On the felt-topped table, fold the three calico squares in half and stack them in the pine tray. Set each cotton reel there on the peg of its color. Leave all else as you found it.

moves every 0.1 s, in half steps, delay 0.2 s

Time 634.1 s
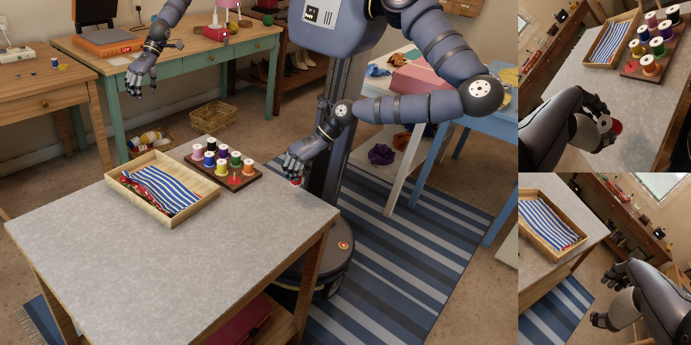C536 R406641552496600492455491411052t515513624i521580625m503580626r487580622l473583609e449554638 L537656470501600500596499526026t516473625i521432625m504432626r487438622l472435609e628579443

L443502518e443522495
L443502518e443522497
L443504518499502502500
L441502517
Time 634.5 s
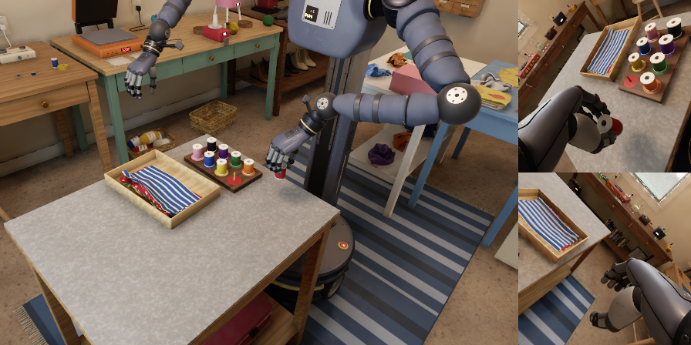C536 R406641552496600492455491411052t515513624i521580625m503580626r487580622l473583609e449553638 L524654474501600500597499526026t516473625i521432625m504432626r487438622l472435609e616584442

L443502518
L443504518
L443504518500502500500
L443504518e439506504
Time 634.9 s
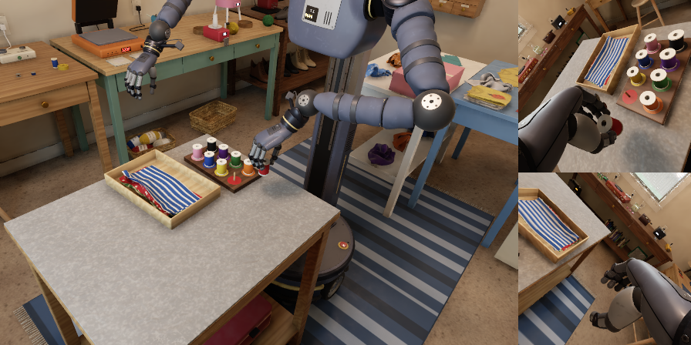C536 R406641552496600492455491411052t515513624i521580625m503580626r487580622l473583609e449554638 L512654478500600500597500525026t516473625i521432625m504432626r487438622l472435609e604590442

L445506518
L448508515
L455512515
L466514511
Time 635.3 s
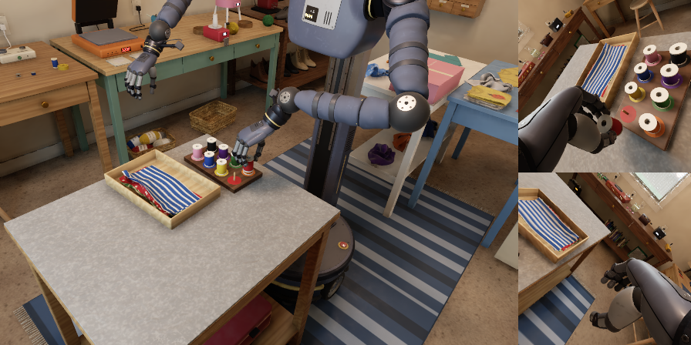C536 R406641552496600492455491411052t515513624i521580625m503580626r487580622l473583609e449554638 L500655482500600500597500524026t516473625i521432625m504432626r487438622l472435609e591592444

L477516508
L484516506
L491516504
L496510501
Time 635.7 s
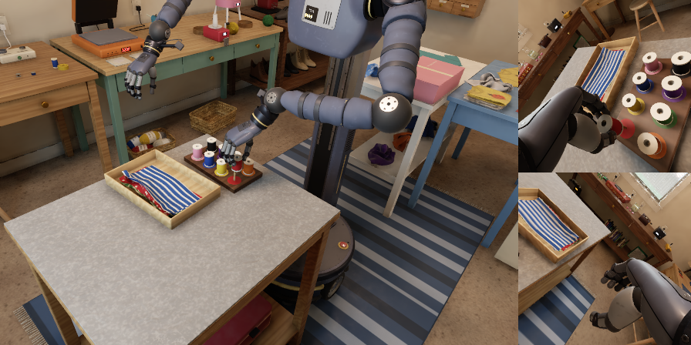C536 R406641552496600492455491411052t515513624i521580625m503580626r487580622l473583609e449554638 L492658484500600500597500524026t516473625i521432625m504432626r487438622l472435609e584595448

Lt501490498m500505498
hold
L500502500500502500500
L500502500
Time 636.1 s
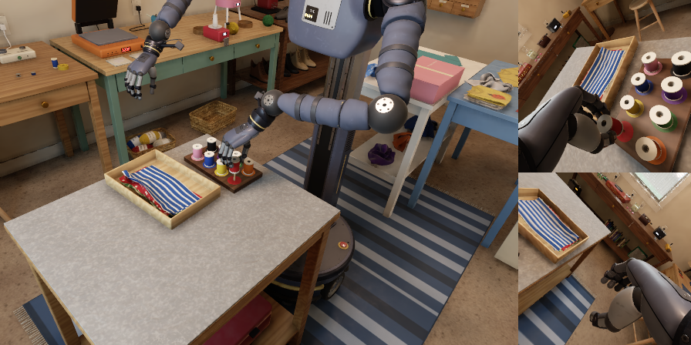C536 R406641552496600492455491411052t515513624i521580625m503580626r487580622l473583609e449554638 L491659485500600500597500524026t516473625i521432625m504432626r487438622l472435609e582596449

hold
hold
L502506501499500504500
L504510501498500506500
L504512501498500506500
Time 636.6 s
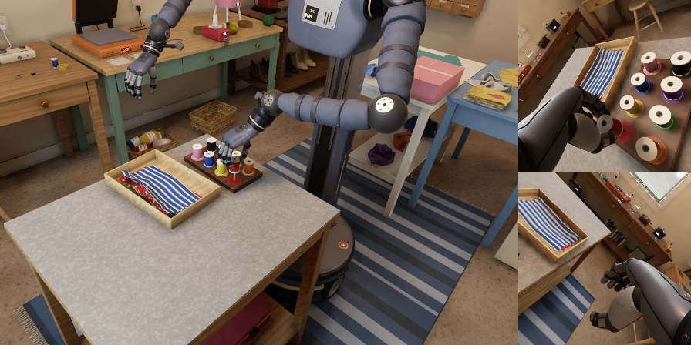C536 R406641552496600492455491411052t515513624i521580625m503580626r487580622l473583609e449554638 L491659485500600500597500523026t516473625i521432625m504432626r487438622l472435609e583596449

L504512501498500506500
L502514501
L501514498499500502500
L501514498
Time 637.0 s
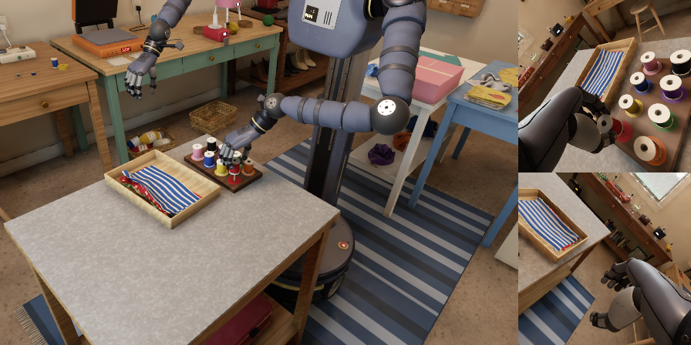C536 R406641552496600492455491411052t515513624i521580625m503580626r487580622l473583609e449554638 L491661485496600499597504523026t516473625i521432625m504432626r487438622l472435609e585598450

L500512500
L500512500
L500512500
L500512500
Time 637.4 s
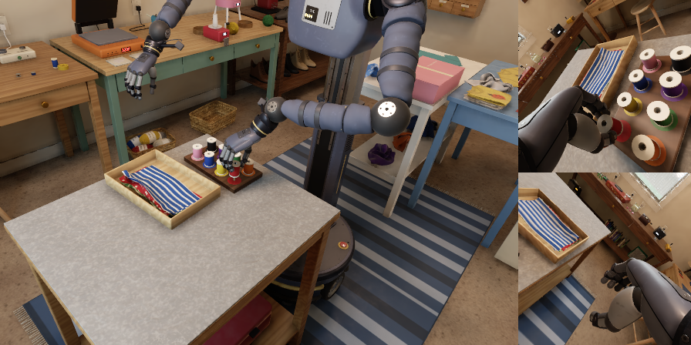C536 R406641552496600492455491411052t515513624i521580625m503580626r487580622l473583609e449554638 L491664485495600499597505523026t516473625i521432625m504432626r487438622l472435609e585599450

L500512500
L500514500
L500514500e497496497
L500512500
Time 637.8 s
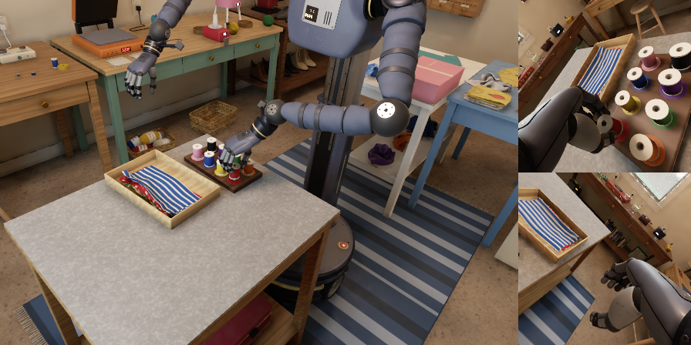C536 R406641552496600492455491411052t515513624i521580625m503580626r487580622l473583609e449554638 L491666485495600499597505523026t516473625i521432625m504432626r487438622l472435609e585600451

L500510500t499490498
L500512500
L500512500
hold
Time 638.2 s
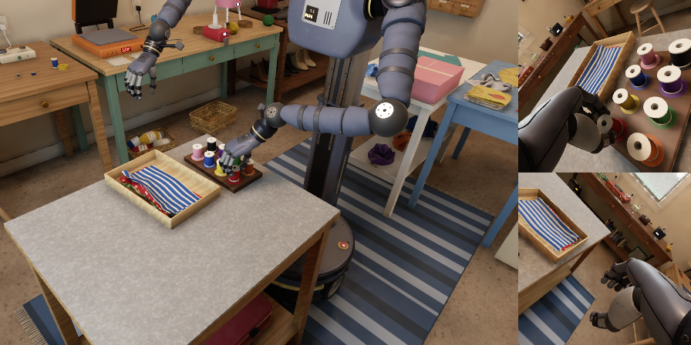C536 R406641552496600492455491411052t515513624i521580625m503580626r487580622l473583609e449554638 L491668485495600499597505523026t516474625i521432625m504432626r487438622l472435609e585600452

hold
hold
Rt500492500i500508500m501508500r500508500l500508500 Lt500495499i500503499m500503499
Rt500484500i500516500m501517500r500517500l499515497 Lt501500500i500501500m500501500
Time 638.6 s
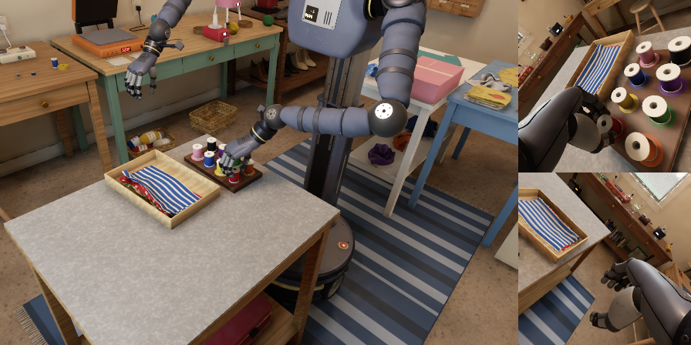C536 R406641552496600492455491411052t515513624i521580625m503580626r487580622l473583609e449554638 L491669485495600499597505523026t516474625i521432625m504432626r487438622l472435609e585601452

Rt500478499i500523499m500523500r500522500l499518493 Lt500502500i500498500m500498500r500498500l500498500
Rt500482498i500517498m500518499l500510495 Lt500503500i500497500m500497500r500497500l500497500
Rm500510499r500509499l500507496 L500504500t500503500i500496500m500496500r500495500l500495500
Rr500504499 L500504500t500508500i500493500m500493500r500489500l500488500
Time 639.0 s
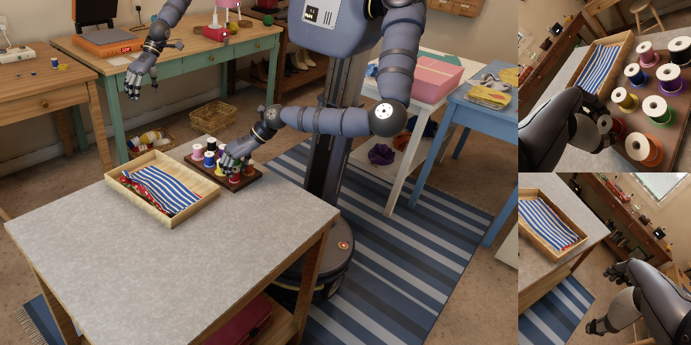C536 R406641552496600492455491411096t515491624i521604625m504603626r487602622l473599605e449554638 L491669485495600499597505523031t516476625i521430625m504430626r487436622l472434609e585601452

Rt500499500l499505497 Lt499508500i500493500m500493500r500489500l500488500
Lr500490500l501491500
hold
hold
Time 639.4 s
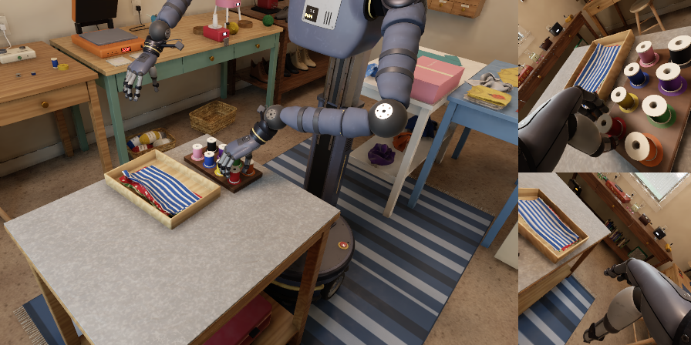C536 R406641552496600492455491411096t515487623i521601626m504606625r487606621l473601604e449554638 L491670485495600499597505523045t515483625i521423625m504423626r487425622l472422609e585601452

hold
Lt500499500
L500498500
L500490500
L501482498
L501476498
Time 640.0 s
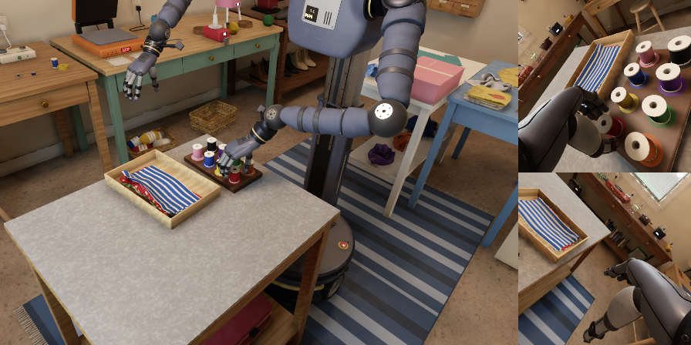C536 R406641552496600492455491411096t515488623i521601626m504606625r487606621l473601604e449554638 L491669485495600499597505523047t515484625i521422625m504422626r487422622l473420609e585601452

L501468498
L503460497
L511456491500498500500
L521456483e520468472
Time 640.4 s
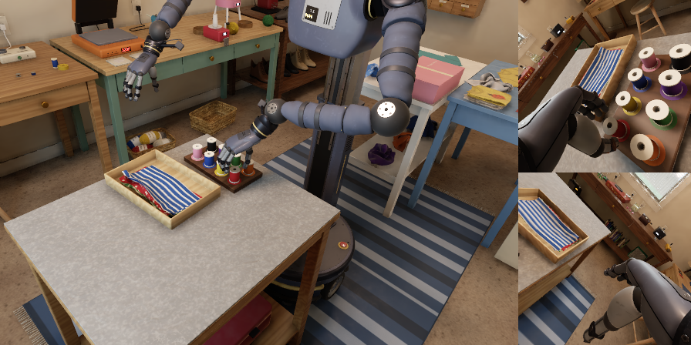C536 R406641552496600492455491411096t515488623i521601626m504606625r487606621l473601604e449554638 L491664485495600499597505523047t515484625i521422625m504422626r487422622l473420609e585599450

L530458475500498500500e527464470
L536462468
L540466465500496500500t500508500i500493500m500492500r500492500l500492500
L543470462500494500500t500516500i500484500m500484500r500484500l500489499
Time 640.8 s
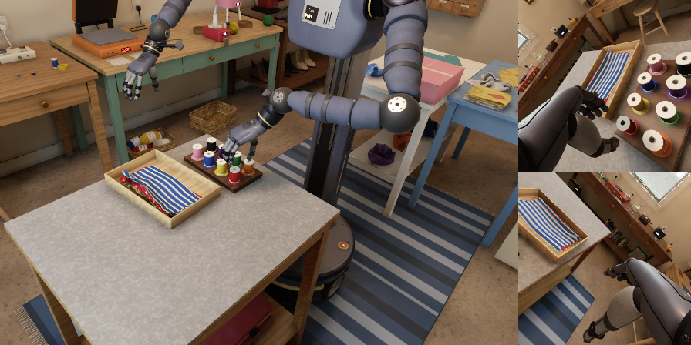C536 R406641552496600492455491411096t515488623i521601626m504606625r487606621l473601604e449554638 L495654481495600499597505524047t515484625i521422625m504422626r487422622l473420609e589593445

L546472459500494500500t500523499i500478500m500477500r501480500l500485496
L549476457500494500500t500521498i500480499m500479500r501480499l500487495
L549480457500494500500m500487499r500487499l500489495e556458484
L547482457500494500500l499492496
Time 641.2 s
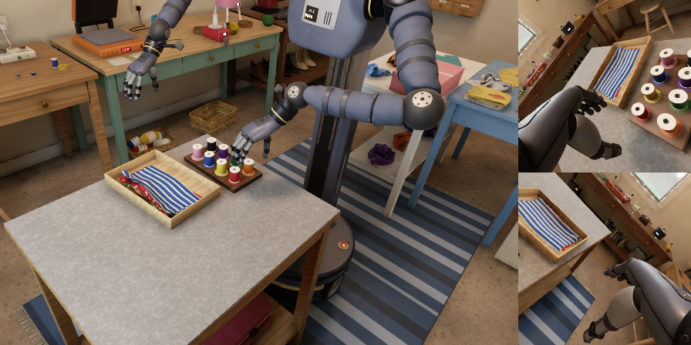C536 R406641552496600492455491411096t515488623i521601626m504606625r487606621l473601604e449554638 L504646473495600498596505528078t515499625i521406626m504407626r487406622l473408608e600587441

L547484457
L546486459501496498500
L546486459501494498500
L546486459500496500500
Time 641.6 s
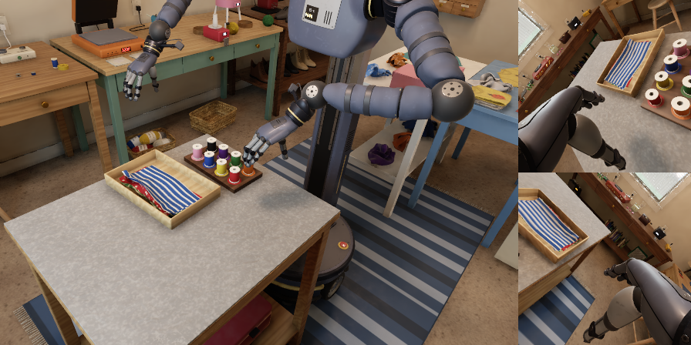C536 R406641552496600492455491411096t515488623i521601626m504606625r487606621l473601604e449553637 L515642464495600498595506531096t515512623i521396625m503394625r487394621l472396602e613580439

L549488457500496500500
L549490457500494500500
L549490457
L547492457500496500500
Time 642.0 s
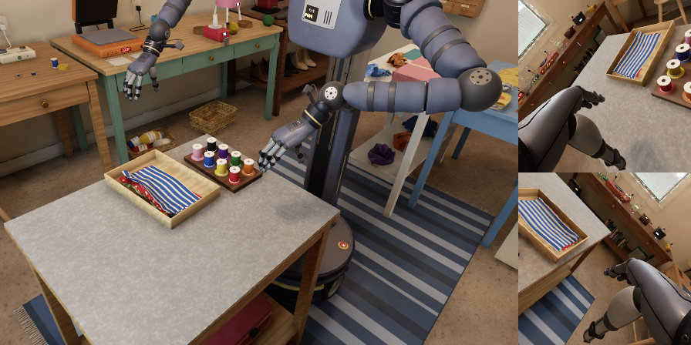C536 R406641552496600492455491411096t515488623i521601626m504606625r487606621l473601604e449553637 L525638454495600498594505535096t515512623i521396625m503394625r487394621l472395602e625572439

L544494460500496500500
L540498465500496500500
L534500468500496500500
L528500472
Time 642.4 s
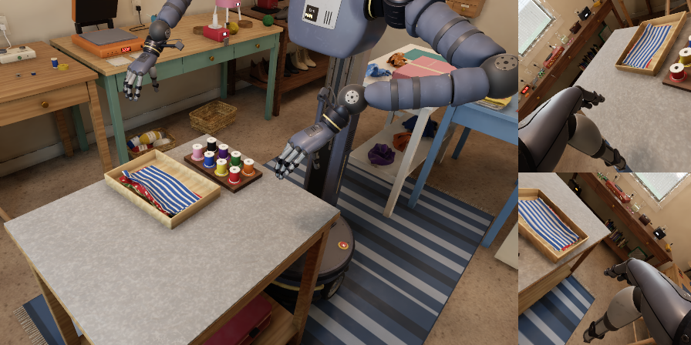C536 R406641552496600492455491411096t515488623i521601626m504606625r487606621l473601604e449553637 L535636445495600498592505538096t515512623i521396625m503394625r487394621l472395602e635565442

L524500480500498500500
L518502486
L511504491
hold
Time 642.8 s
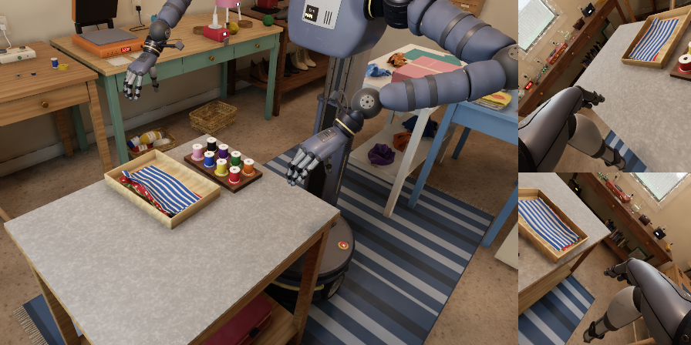C536 R406641552496600492455491411096t515488623i521601626m504606625r487606621l473601604e449553637 L541636439495600498592505540096t515512623i521396625m503394625r487394621l472395602e641561444

hold
L500502500
hold
hold
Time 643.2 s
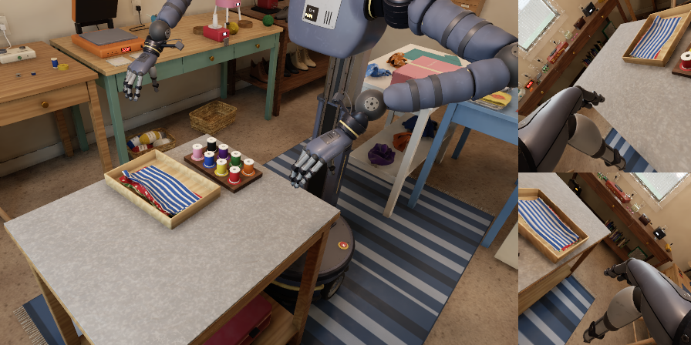C536 R406641552496600492455491411096t515488623i521601626m504606625r487606621l473601604e449553637 L543636438495600498592505540096t515512623i521396625m503394625r487394621l472395602e642560444

hold
hold
hold
hold
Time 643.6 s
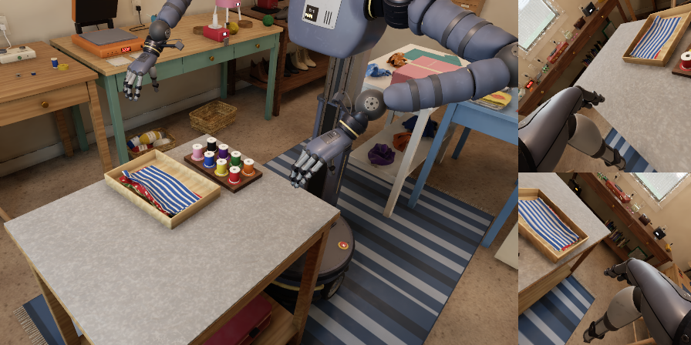C536 R406641552496600492455491411096t515488623i521601626m504606625r487606621l473601604e449553637 L543636438495600498592505540096t515512623i521396625m503394625r487394621l472395602e642560444

hold
hold
hold
hold
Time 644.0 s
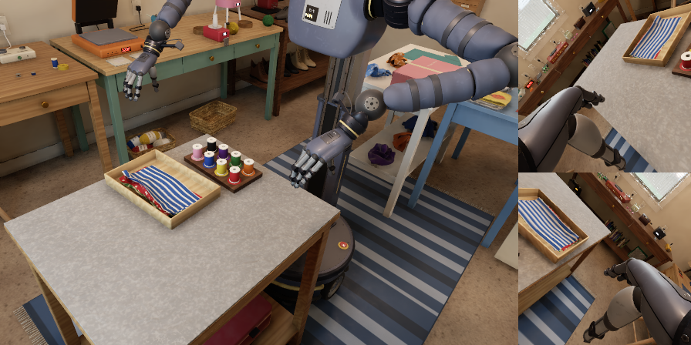C536 R406641552496600492455491411096t515488623i521601626m504606625r487606621l473601604e449553637 L543636438495600498592505540096t515512623i521396625m503394625r487394621l472395602e642560444

done
